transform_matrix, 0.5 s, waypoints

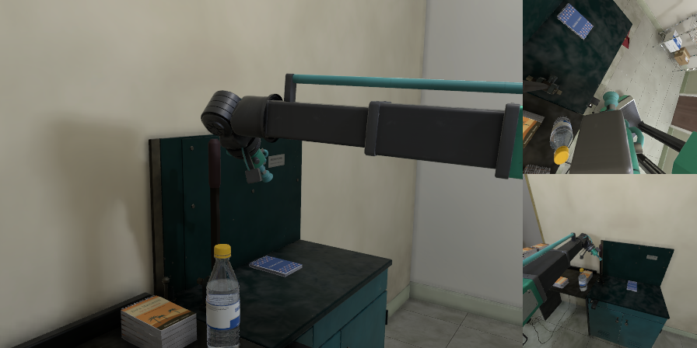R 693 441 317, 42 -57 -71, -14 -81 57, 40. Camera -194 727 475, 94 -29 -16, -29 -96 0
matrix: 0.898 -0.138 0.418 0.693 0.142 -0.808 -0.572 0.441 0.416 0.574 -0.706 0.317; gripper: 0.040

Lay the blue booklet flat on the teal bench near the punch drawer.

matrix: 0.986 -0.019 0.164 0.838 0.019 -0.974 -0.226 0.367 0.164 0.226 -0.960 0.205
